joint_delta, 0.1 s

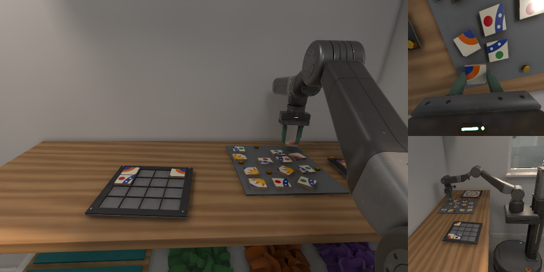R joints 7 69 28 0 83 2, 786 -153 56, 0 0 -100, 16 99 0, 47. Torso joints 456. Base. Camera -71 276 387, 94 -7 -34, -6 -100 3

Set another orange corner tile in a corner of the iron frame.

R470434626500441525491 B500500500
